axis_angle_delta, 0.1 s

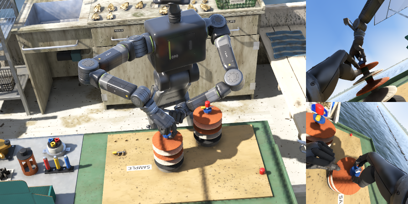R 492 -259 208, -1 -1 -100, 73 69 -1, 27, tips 13 25 124, 25 67 125, 6 67 125, -10 42 57, -22 41 52. L 438 -223 172, 81 -54 -21, -17 11 -98, 0, tips 15 -40 124, 17 -53 125, 7 -45 63, -10 -43 56, -22 -42 51. Base. Camera 1807 -694 1538, -74 22 -64, 34 94 -8

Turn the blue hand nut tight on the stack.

right position: 0.0 0.1 0.0; rotation: 0.00 -0.01 -1.00 21.0; gripper: 1.3; thumb: 0.7 3.5 -1.4; index: -0.4 -1.8 -0.6; middle: -0.1 -1.6 -0.7; ring: -0.1 0.1 -0.1; little: 0.0 0.0 0.1
left position: 0.0 0.0 -0.2; rotation: 0.70 0.70 -0.11 0.6; thumb: 0.3 -3.0 -1.5; index: 0.8 3.5 -2.2; middle: 0.0 0.0 0.0; ring: 0.0 0.0 0.0; little: 0.0 0.0 0.0
base: 0.0 0.0 0.0
